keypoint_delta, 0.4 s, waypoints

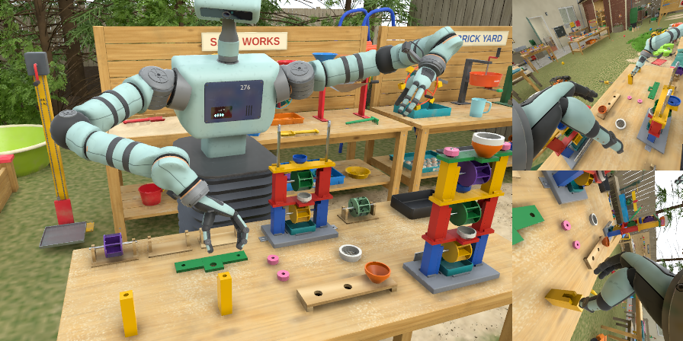R -64 459 726, 12 90 -41, 97 -1 25, 49, tips 13 8 105, 18 70 105, 4 70 105. L 372 212 999, -49 87 10, 20 0 98, 81, tips 13 10 103, 18 -89 104, 3 -90 105. Base. Camera 594, 0 37 93, 100 -1 0

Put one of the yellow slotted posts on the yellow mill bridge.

R489509492510498495499499499t500500500i500500500m500500500 L500500500 B500500500
